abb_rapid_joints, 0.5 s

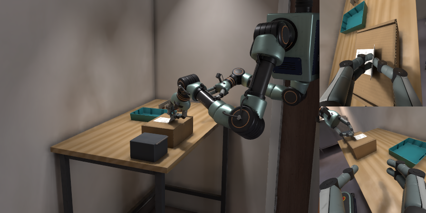R joints 12 8 95 69 -81 26, 538 -77 132, 27 87 -41, 95 -31 -5, 66, tips 0 -42 145, 12 40 146, -12 41 147. L joints -7 31 123 43 -68 26, 501 242 116, 60 -36 -72, -80 -26 -53, 0, tips 0 7 144, 12 -6 146, -12 -7 146. Torso joints 723. Base. Camera -479 1471 537, 64 -73 -24, -76 -65 -1
T_ROB_R: MoveAbsJ [11.6,7.8,94.9,69.4,-81.5,25.6], vmax, fine, tool0;
T_ROB_R: g_MoveTo 65.8;
T_ROB_R: Set_thumb [0.0,-42.4,145.0];
T_ROB_R: Set_index [11.5,40.3,146.2];
T_ROB_R: Set_middle [-11.5,40.7,146.8];
T_ROB_L: MoveAbsJ [-7.2,30.7,122.9,43.4,-67.9,25.7], vmax, fine, tool0;
T_ROB_L: g_MoveTo 0.0;
T_ROB_L: Set_thumb [0.0,7.2,144.5];
T_ROB_L: Set_index [11.5,-6.2,145.8];
T_ROB_L: Set_middle [-11.5,-6.9,146.2];
Set_torso [723.3];
Set_base [0.0,0.0,0.0];

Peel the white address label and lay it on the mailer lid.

T_ROB_R: MoveAbsJ [11.7,7.7,94.9,69.3,-81.5,25.6], vmax, fine, tool0;
T_ROB_R: g_MoveTo 65.6;
T_ROB_R: Set_thumb [0.0,-42.9,144.9];
T_ROB_R: Set_middle [-11.5,40.6,146.9];
T_ROB_L: MoveAbsJ [8.6,27.1,109.5,51.7,-89.6,27.0], vmax, fine, tool0;
T_ROB_L: g_MoveTo 12.9;
T_ROB_L: Set_thumb [0.0,18.0,144.6];
T_ROB_L: Set_index [11.5,-16.4,145.6];
T_ROB_L: Set_middle [-11.5,-17.0,146.1];
Set_base [-0.1,0.1,0.0];
